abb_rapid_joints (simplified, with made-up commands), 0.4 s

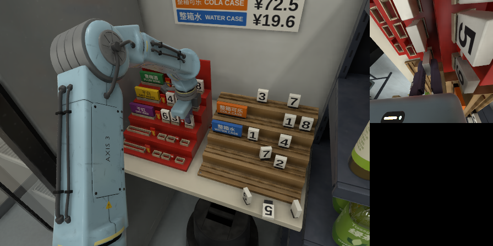R joints -29 46 -27 89 8 60 67, 620 113 129, 0 -1 -100, 100 0 0, 11. Torso joints 576. Base. Camera 78 -176 678, 63 36 -69, 41 -91 -11
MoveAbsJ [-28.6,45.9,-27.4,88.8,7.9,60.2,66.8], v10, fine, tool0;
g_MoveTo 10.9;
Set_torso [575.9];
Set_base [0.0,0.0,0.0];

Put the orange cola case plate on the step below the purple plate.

MoveAbsJ [-28.6,46.0,-27.4,88.9,8.0,60.0,66.8], v10, fine, tool0;
g_MoveTo 25.9;
